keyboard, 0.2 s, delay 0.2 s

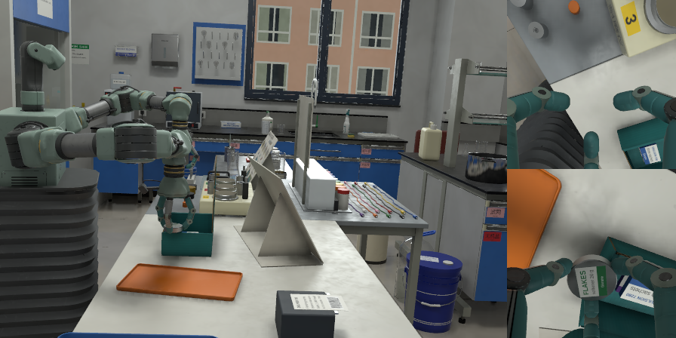R -216 438 1459, 0 100 -1, 12 1 99, 50, tips 0 -32 146, 28 17 146, -29 17 146. L -270 351 1939, 0 100 0, 99 0 17, 52, tips 0 34 135, 29 -17 135, -29 -17 135. Base. Camera 1389, 1 17 98, 100 -5 0

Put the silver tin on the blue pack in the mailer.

R> d11 f1 w46 q3 x15
